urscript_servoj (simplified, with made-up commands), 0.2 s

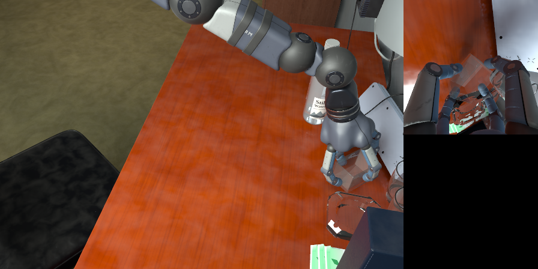R joints 2 53 22 0 -54 45, 635 -22 33, 37 -2 -93, 63 -73 27, 49, tips 0 -32 147, 45 0 147, 0 33 147, -45 0 147. Torso joints 372. Camera 437 -626 659, -15 70 -70, 98 22 1
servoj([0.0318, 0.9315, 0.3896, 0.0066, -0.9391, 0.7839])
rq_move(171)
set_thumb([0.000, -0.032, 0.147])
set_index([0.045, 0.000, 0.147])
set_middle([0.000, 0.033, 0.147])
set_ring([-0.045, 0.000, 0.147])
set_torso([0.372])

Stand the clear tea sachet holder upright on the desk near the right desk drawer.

servoj([0.0317, 0.9160, 0.4333, 0.0070, -0.9669, 0.7836])
rq_move(198)
set_thumb([0.000, -0.023, 0.143])
set_index([0.032, 0.000, 0.144])
set_middle([0.000, 0.021, 0.142])
set_ring([-0.033, 0.000, 0.144])
